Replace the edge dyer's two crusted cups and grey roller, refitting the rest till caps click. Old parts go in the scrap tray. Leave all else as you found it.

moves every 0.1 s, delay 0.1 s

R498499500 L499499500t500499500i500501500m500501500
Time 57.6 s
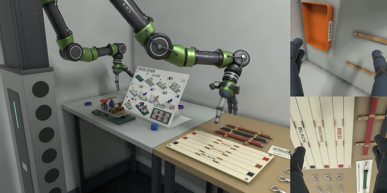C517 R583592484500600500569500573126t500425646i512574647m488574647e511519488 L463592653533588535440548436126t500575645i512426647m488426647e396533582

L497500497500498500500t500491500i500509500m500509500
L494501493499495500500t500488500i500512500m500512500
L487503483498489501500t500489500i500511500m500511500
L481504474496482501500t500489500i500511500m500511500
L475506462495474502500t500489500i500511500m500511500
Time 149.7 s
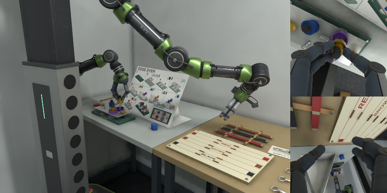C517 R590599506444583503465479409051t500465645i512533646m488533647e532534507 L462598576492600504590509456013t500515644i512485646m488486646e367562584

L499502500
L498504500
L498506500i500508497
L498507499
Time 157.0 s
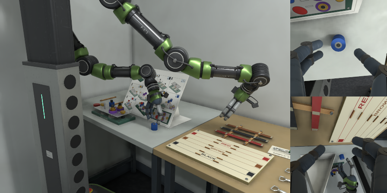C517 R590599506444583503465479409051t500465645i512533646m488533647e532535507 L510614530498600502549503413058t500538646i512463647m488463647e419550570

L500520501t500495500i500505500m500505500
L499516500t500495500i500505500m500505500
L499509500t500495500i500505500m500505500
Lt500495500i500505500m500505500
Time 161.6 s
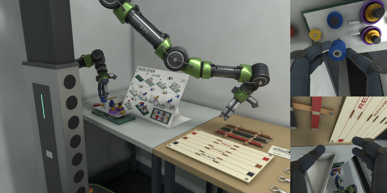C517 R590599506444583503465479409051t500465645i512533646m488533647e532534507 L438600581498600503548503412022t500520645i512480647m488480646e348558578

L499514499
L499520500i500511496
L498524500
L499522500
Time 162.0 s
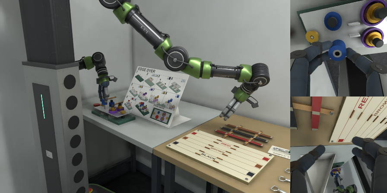C517 R590599506444583503465479409051t500465645i512533646m488533647e532534507 L439604581498600503548503412022t500520645i512480647m488480646e347558578

L499516500
L499508500
hold
hold
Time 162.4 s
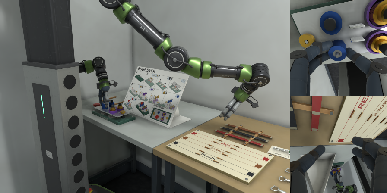C517 R590599506444583503465479409051t500465645i512533646m488533647e532534507 L439610581498600503548503412022t500520645i512481646m488480646e347558578

hold
L499501499t500491498i500508498m500508498
Lt500497499i500503499m500503499
Lt500501500i500499500m500499500
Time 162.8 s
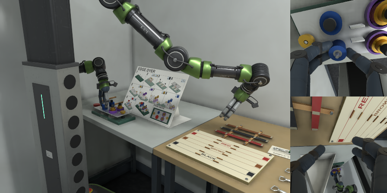C517 R590599506444583503465479409051t500465645i512533646m488533647e532534507 L439611581498600503548503412023t500520645i512481646m488480646e347558578

L499499500t500502500i500498500m500498500
L499493500t500503500i500497500m500497500
L499485501t500504500i500496500m500496500
L497475503500499500500t500512500i500487500m500487500
L494470509500497500500t500517500i500483500m500483500
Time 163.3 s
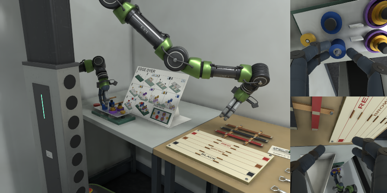C517 R590599506444583503465479409051t500465645i512533646m488533647e532534507 L439608581498600503548503412031t500524645i512476647m488475647e347558578

L486472525500493500500i500486500m500487500
L478480542499488500500
L470495556499485500500
L466509561500484500500
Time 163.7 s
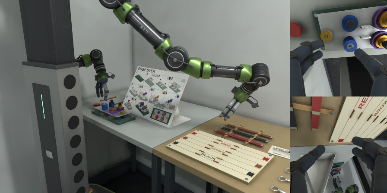C517 R590599506444583503465479409051t500465645i512533646m488533647e532534507 L434599590498600502556502417061t500540645i512462647m488461647e346558573

L464521562501483500500
L466528559501484500500
L472531548501487500500
L479532535501490500500
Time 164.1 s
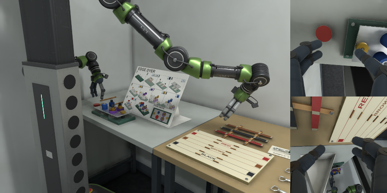C517 R590599506444583503465479409051t500465645i512533646m488533647e532534507 L423606610499600501571501429062t500540645i512461647m488461647e352557560

L487527521
L493519510
L497510503
hold
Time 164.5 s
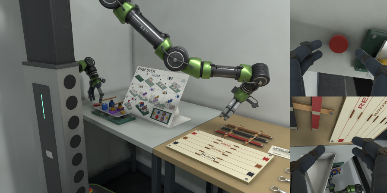C517 R590599506444583503465479409051t500465645i512533646m488533647e532534507 L419614617498600501575502434062t500540645i512461647m488461647e357557557

hold
hold
L499506500t500497500i500503500m500503500
L500512500t500488498i500509499m500509499
L500517500t500497500i500503500m500503500
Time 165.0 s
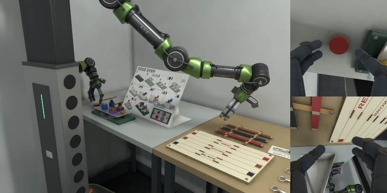C517 R590599506444583503465479409051t500465645i512533646m488533647e532534507 L419615617498600502575502434061t500540645i512461647m488461647e357557558

L499517500t500484497i500512498m500512498
L499512500t500504501i500498500m500498500
hold
Li500494501m500494501
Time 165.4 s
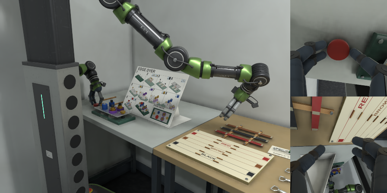C517 R590599506444583503465479409051t500465645i512533646m488533647e532534507 L419621617498600501575502434041t500528644i512470646m488470646e357557558

hold
hold
hold
Lt500495500i500505500m500505500
L499501500
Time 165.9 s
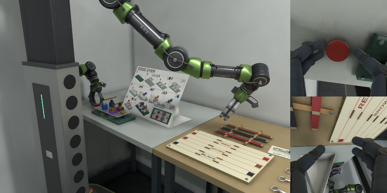C517 R590599506444583503465479409051t500465645i512533646m488533647e532534507 L419621618498600502575502434055t500537645i512464646m488465646e357558558

Lt500495500i500505500m500505500
Lt500495500i500505500m500505500
Lt500495500i500505500m500505500
Lt500495500i500505500m500505500
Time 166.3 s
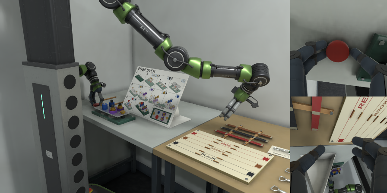C517 R590599506444583503465479409051t500465645i512533646m488533647e532534507 L419621618498600502575502434043t500530646i512470647m488470647e357558558

Lt500495500i500505500m500505500
L498498499t500499500i500505500m500499500
L498493499t500497499i500502499m500502499
L499485498t500492498i500505499m500506499
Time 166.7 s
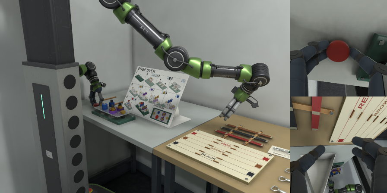C517 R590599506444583503465479409051t500465645i512533646m488533647e532534507 L419621617498600502575502434038t500528646i512474647m488472647e357558558

L503473491500504500500t500487496i500508498m500509498
L509463482500508500500t500490497i500507498m500507498
L515459468500513500500i500508498m500508498
L521459457499516500500t500491498m500509498
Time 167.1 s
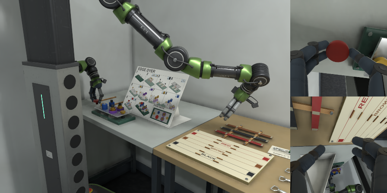C517 R590599506444583503465479409051t500465645i512533646m488533647e532534507 L421612614498600502572503430036t500526645i512474647m488473646e355557558

L526465447499518500500t500489497i500510498m500510498
L528470443499519500500t500488496i500511497m500511497
L529475442500519500500
L527479445499517499500
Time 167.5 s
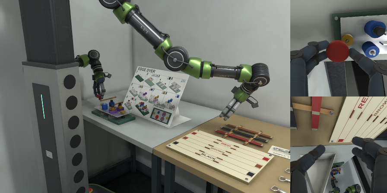C517 R590599506444583503465479409051t500465645i512533646m488533647e532534507 L430600597498600502556503417035t500526645i512474647m488473646e348557566

L522488454499514499500t500488497
L516498466499510499500
L509506480499506500500
L504508491
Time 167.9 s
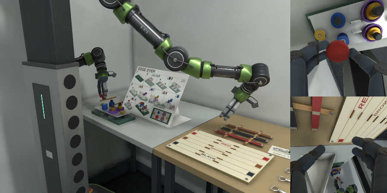C517 R590600506444583503465479409051t500465645i512533646m488533647e532534507 L438597582499600503542503409035t500526645i512474646m488474646e349559577

L501506497
L499503500
hold
hold
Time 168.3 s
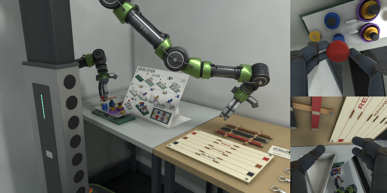C517 R590599506444583503465479409051t500465645i512533646m488533647e532534507 L439599581498600502541503409035t500526645i512474646m488474646e349559578

hold
Lt500483495i500513496m500513497
L499501499t500471488i500523492m500523492
L499503499t500462480i500532487m500532488
L499505499t500462479i500532486m500532487
L499506500t500463480i500533486m500533487
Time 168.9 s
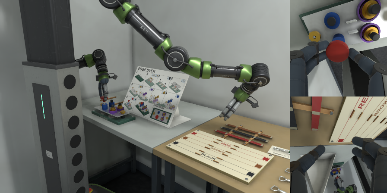C517 R590599506444583503465479409051t500465645i512533646m488533647e532534507 L439599581498600502541502409033t500525644i512474646m488474646e349559578

L499507500t500464481
L499507500
L499507500
L499506500
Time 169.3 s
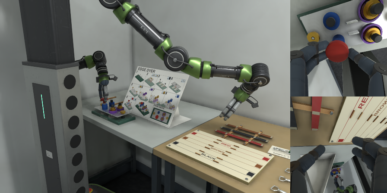C517 R590599506444583503465479409051t500465645i512533646m488533647e532534507 L439602581498600502541502409033t500524644i512474646m488474646e349559578

L499506500
L498506500
L498508500
L498510500
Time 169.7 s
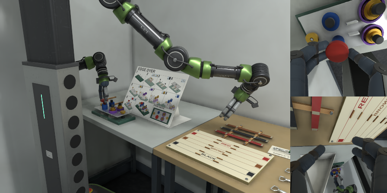C517 R590599506444583503465479409051t500465645i512533646m488533647e532534507 L439603581499600502541502409033t500524644i512474646m488474646e349559578

L498512500
L498513500t500463480i500532487m500532487
L498515500
L498515500
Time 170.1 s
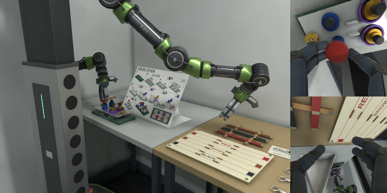C517 R590599505444583503465479409051t500465645i512533646m488533647e532534507 L439604581499600502541503409033t500524643i512474646m488473646e349559578

L499500501500500500500
hold
hold
hold
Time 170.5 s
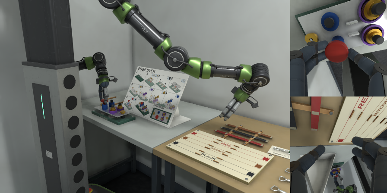C517 R590600505444583503465479409051t500465645i512533646m488533647e532534507 L439604581499600503541503409033t500523643i512473646m488473646e349559578

hold
R498499500
Lt500466482i500531488m500532488
L498502501t500482494i500516496m500516496
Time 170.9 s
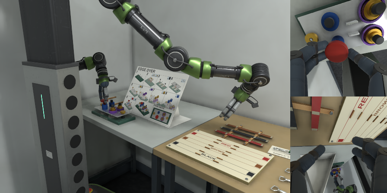C517 R590599505444583503465479409051t500465645i512533646m488533647e532534507 L439603581499600503541503409033t500523643i512473646m488473646e349559578

Lt500501500i500500501m500500501
Lt500501500i500498500m500498500
Lt500502500i500497500m500497500
L499501500t500502500i500496500m500496500
L499499500t500509501i500491500m500491500
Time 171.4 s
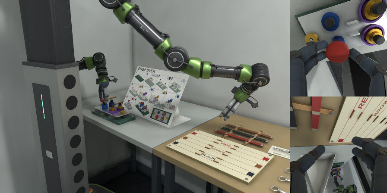C517 R590600506444583503465479409051t500465645i512533646m488533647e532534507 L439604581499600502541503409039t500527644i512471646m488470646e348559578

L499494500t500521501i500484500m500484500
L499487500t500522501i500484500m500484500
L499476500t500514501i500488500
L498465500
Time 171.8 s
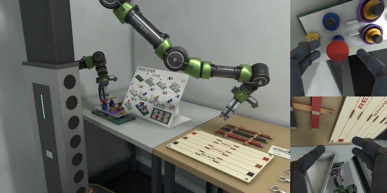C517 R590599506444583503465479409051t500465645i512533646m488533647e532534507 L439601581499600502541503409074t500547645i512456647m488455646e349559578

L499453500
L498443500
L499446500
L498457500
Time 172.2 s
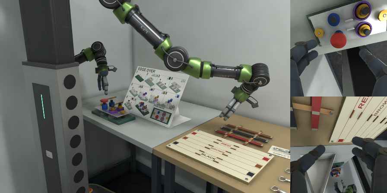C517 R590600506444583503465479409051t500465645i512533646m488533647e532534507 L439585581499600502541502409080t500549645i512452647m488452646e352560578

L498474500
L498487500
hold
hold
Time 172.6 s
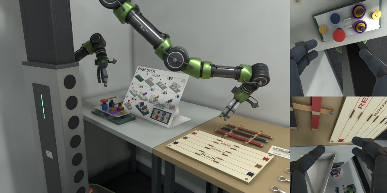C517 R590600506444583503465479409051t500465645i512533646m488533647e532534507 L439576581499600502541503409080t500549645i512452647m488452646e357561580

hold
hold
hold
hold
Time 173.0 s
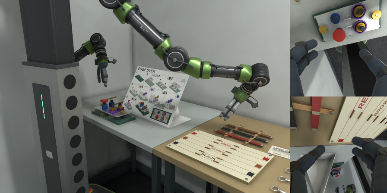C517 R590600506444583503465479409051t500465645i512533646m488533647e532534507 L439576581499600502541503409080t500549645i512452647m488452646e358561580

hold
hold
hold
hold
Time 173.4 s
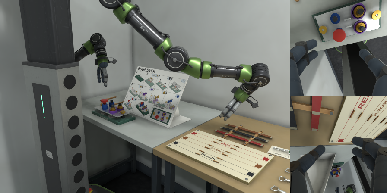C517 R590600506444583503465479409051t500465645i512533646m488533647e532534507 L439576581499600502541503409080t500549645i512452647m488452646e358561580

done
